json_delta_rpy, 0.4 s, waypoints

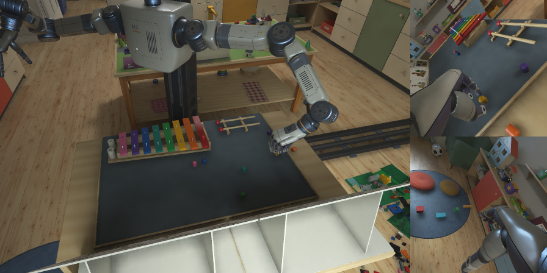R 536 -321 251, 0 0 -100, 100 0 0, 96, tips 15 -12 123, 21 106 124, 4 106 125, -13 107 122, -28 104 102. L 263 678 28, 2 -3 -100, -46 89 -4, 9, tips 15 -30 124, 15 -65 125, 6 -43 74, -10 -40 66, -21 -39 59. Base. Camera 1007 771 720, -66 -36 -66, -48 88 0

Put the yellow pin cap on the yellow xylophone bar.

{"right": {"position": {"x": -0.2, "y": -0.3, "z": 0.0}}, "left": {"position": {"x": -0.4, "y": 0.0, "z": -2.1}, "rotation": {"roll": 0.1, "pitch": 0.0, "yaw": 0.0}, "grip": 0.00, "thumb": {"thumb_x": 0.1, "thumb_y": -6.3, "thumb_z": 0.0}, "index": {"index_x": 1.2, "index_y": 7.5, "index_z": 0.1}, "middle": {"middle_x": -0.4, "middle_y": -0.3, "middle_z": -0.5}, "ring": {"ring_x": 0.0, "ring_y": 0.0, "ring_z": -0.1}, "little": {"little_x": 0.2, "little_y": 0.0, "little_z": 0.0}}, "base": {"forward": -0.1, "left": 0.1, "turn_left": 0.0}}
